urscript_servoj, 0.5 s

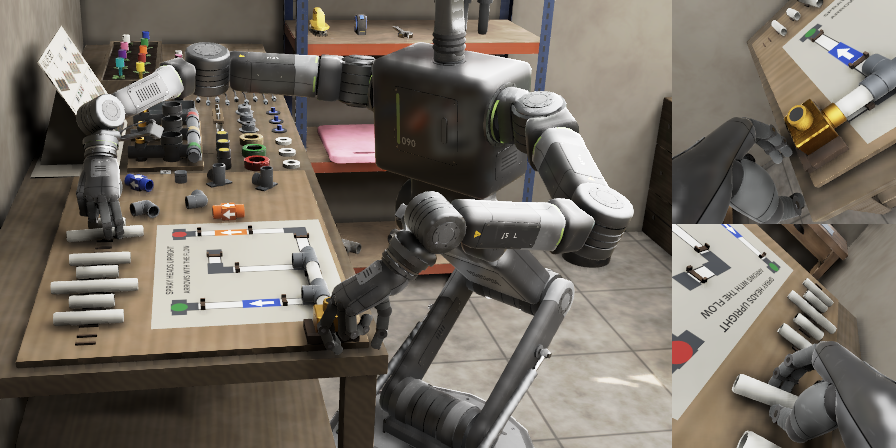R joints 103 48 -106 61 127 -55 -50, 628 -326 890, 0 0 -100, 63 77 0, 14, tips 14 32 123, 29 59 124, 10 63 125, -10 40 60, -21 40 54. L joints 77 49 -63 78 84 -64 -15, 614 272 885, 0 0 -100, -78 63 0, 44, tips 15 -17 124, 24 -76 125, 7 -76 125, -10 -40 66, -21 -39 60. Torso joints 225. Base. Camera 1534 1039 1571, -69 -61 -38, -67 74 2
servoj([1.7954, 0.8436, -1.8535, 1.0590, 2.2214, -0.9673, -0.8749]) # right
rq_move(219) # right
set_thumb([0.014, 0.032, 0.123]) # right
set_index([0.029, 0.059, 0.124]) # right
set_middle([0.010, 0.063, 0.125]) # right
set_ring([-0.010, 0.040, 0.060]) # right
set_little([-0.021, 0.040, 0.054]) # right
servoj([1.3494, 0.8516, -1.0918, 1.3637, 1.4676, -1.1183, -0.2619]) # left
rq_move(138) # left
set_thumb([0.015, -0.017, 0.124]) # left
set_index([0.024, -0.076, 0.125]) # left
set_middle([0.007, -0.076, 0.125]) # left
set_ring([-0.010, -0.040, 0.066]) # left
set_little([-0.021, -0.039, 0.060]) # left
set_torso([0.225])
set_base([0.000, 0.000, 0.0000])

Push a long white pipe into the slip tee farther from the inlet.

servoj([2.0065, 0.9251, -2.0320, 1.4173, 2.0076, -0.7939, -0.3524]) # right
rq_move(252) # right
set_thumb([0.017, 0.037, 0.123]) # right
set_index([0.023, 0.057, 0.124]) # right
set_middle([0.007, 0.059, 0.124]) # right
set_ring([-0.010, 0.042, 0.057]) # right
set_little([-0.021, 0.042, 0.051]) # right
servoj([1.3477, 0.8522, -1.0921, 1.3641, 1.4674, -1.1169, -0.2621]) # left
set_thumb([0.015, -0.018, 0.124]) # left
set_base([0.000, 0.000, 0.0001])
